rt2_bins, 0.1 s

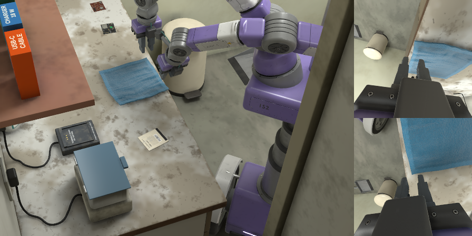R 3 -589 906, -2 -3 -100, 75 -66 0, 22. L 105 -469 910, -27 -31 -91, 75 -66 0, 21. Camera 1368 25 2164, -64 -23 -74, -37 93 4

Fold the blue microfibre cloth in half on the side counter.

0 127 128 120 128 128 132 194 128 128 120 128 128 132 197
